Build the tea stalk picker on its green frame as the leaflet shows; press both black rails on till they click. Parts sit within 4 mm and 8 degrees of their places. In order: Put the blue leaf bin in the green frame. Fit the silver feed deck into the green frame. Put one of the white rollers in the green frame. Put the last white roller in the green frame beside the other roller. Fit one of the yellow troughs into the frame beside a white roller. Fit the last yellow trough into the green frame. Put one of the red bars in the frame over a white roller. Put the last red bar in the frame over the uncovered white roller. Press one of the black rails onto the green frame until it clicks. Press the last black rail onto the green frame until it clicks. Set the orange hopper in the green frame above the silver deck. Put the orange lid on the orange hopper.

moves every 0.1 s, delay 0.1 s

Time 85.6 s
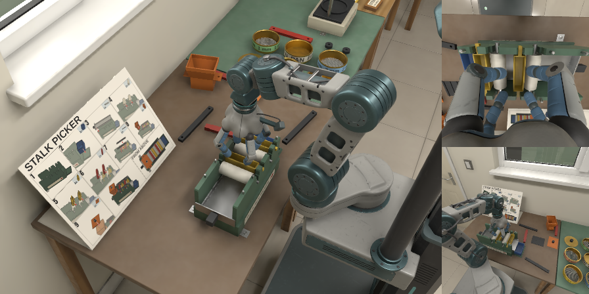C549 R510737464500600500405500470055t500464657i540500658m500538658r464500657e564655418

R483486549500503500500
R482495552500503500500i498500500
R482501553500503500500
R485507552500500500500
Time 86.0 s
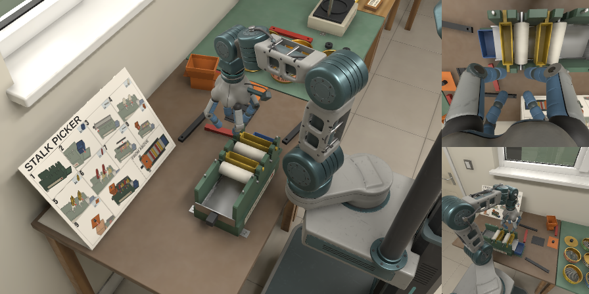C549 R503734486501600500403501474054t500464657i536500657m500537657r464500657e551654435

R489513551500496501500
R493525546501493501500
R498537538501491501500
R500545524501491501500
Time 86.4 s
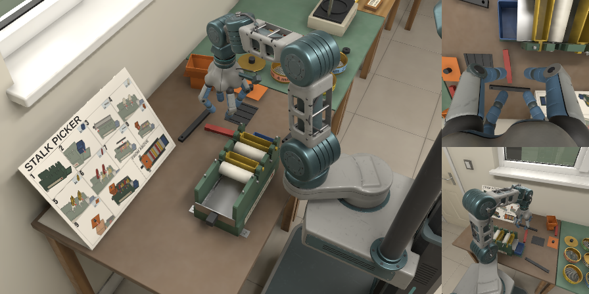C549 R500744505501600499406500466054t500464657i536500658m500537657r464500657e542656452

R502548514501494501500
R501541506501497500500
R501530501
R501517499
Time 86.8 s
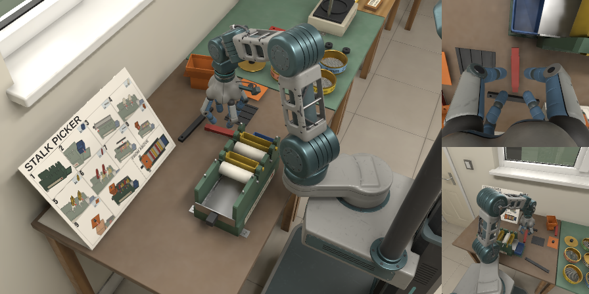C549 R500761509501600500408500460054t500464657i536500658m500537657r464500657e537659460

hold
R500501500
hold
hold
R500505500
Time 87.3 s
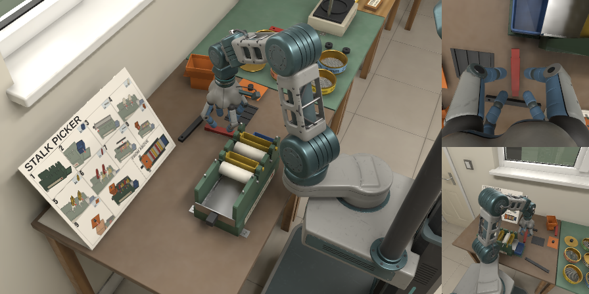C549 R500763509500600500408500460054t500464657i536500658m500537657r464500657e537659461

R500512500
R499518500
R499520500
R500519500
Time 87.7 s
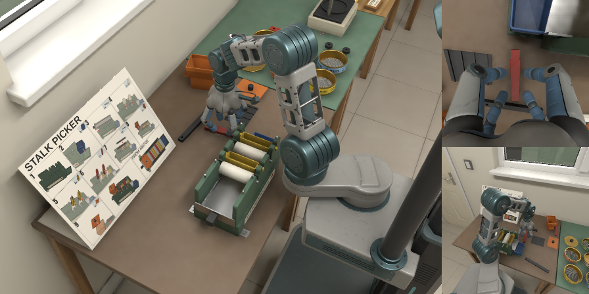C549 R500770509501600500408500460054t500464657i536500658m500537657r464500657e534661464

R500516500e494506504
R500509500e496505501
R500503499
hold
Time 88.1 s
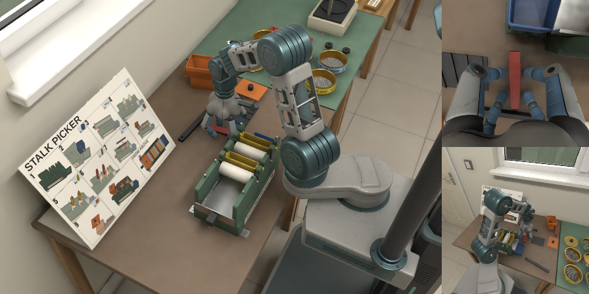C549 R500774509500600500408500460054t500464657i536500658m500537657r464500657e533662465

Rt500503500i496500500m500497500r503500500
Rt500512500i488500500m500488500r511500500
Ri488500500r511500500
Rt500510500i493500500m500489500r511500500
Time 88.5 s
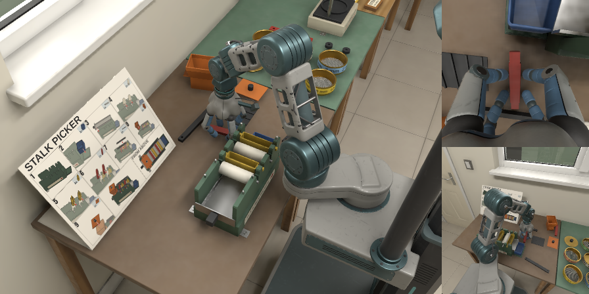C549 R500774509500600500408500460041t500471658i530500658m500531658r470500657e533662465

Rt500503498i494500497m500495498r505500498
Rt500509495i483500492m500485493r514500493
Rt500515491i474500486m500476486r523500487
Rt500516492i474500486m500476487r524500487
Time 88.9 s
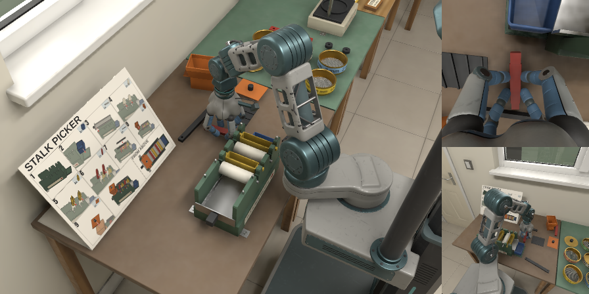C549 R500774509500600500408500460031t500475656i525500657m500525657r475500656e533662465

Rt500514493
Rr522500488
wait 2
R500489501
R500476500
R501462499
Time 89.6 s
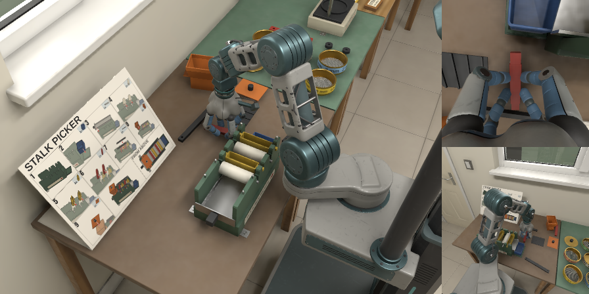C549 R500771509500600500408500460030t500476656i525500657m500525656r475500656e535661463

R501452498
R501447495499499500500
R502446491
R505449484500498500500
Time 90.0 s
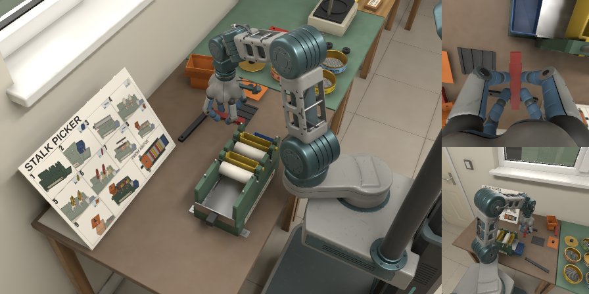C549 R500751507500600500409500459030t500476656i525500657m500525656r475500656e542656453

R508454476
R512468465
R517483456499502499500
R523493451499507499500
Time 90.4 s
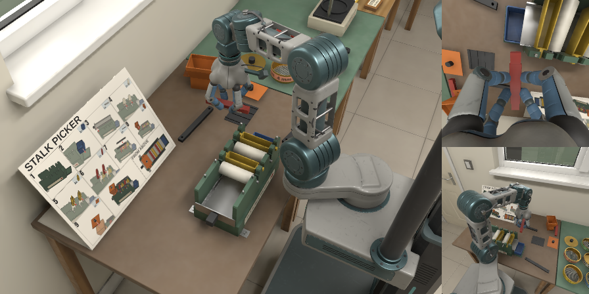C549 R504734495499600501409500458030t500476656i525500657m500525656r475500656e551654438

R526498451499511500500e526501453
R526502453499509500500
R524505456499506499500
R517509469
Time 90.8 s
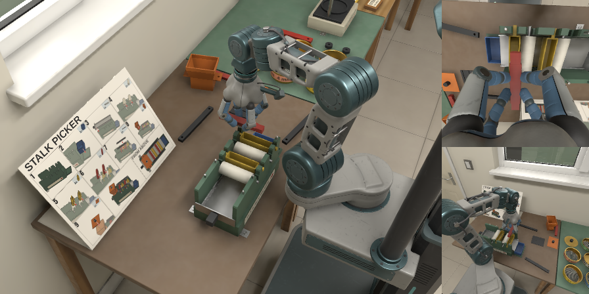C549 R515734475499600501405499470030t500476656i525500657m500525656r475500656e563656419

R510511482
R504509493
R501504498
hold
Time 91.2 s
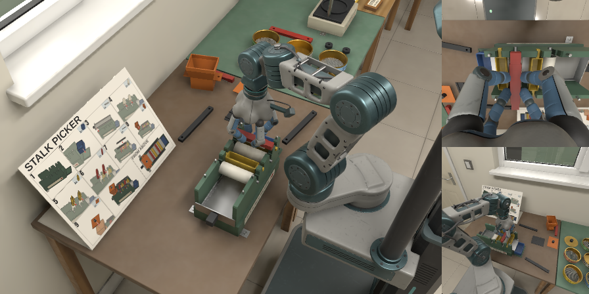C549 R518737468500600500404500471030t500476656i525500657m500525656r475500656e565656416

hold
R500507500t500513494i475499487m501477488r522499489
R501514500500499500500i475499487m501477488r522499489
R501515500i475499487m501477487r522499488
